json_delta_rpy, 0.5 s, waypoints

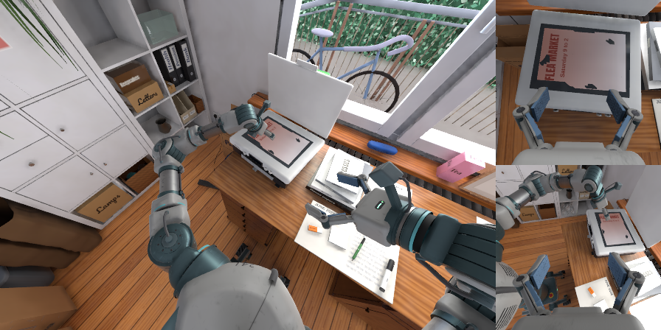R 325 2 479, 26 77 -58, 96 -23 12, 96. L 602 315 259, 59 -3 -80, -6 -100 -1, 95. Base. Camera 100 44 813, 46 33 -83, 59 -81 0

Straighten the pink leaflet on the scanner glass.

{"done": true}
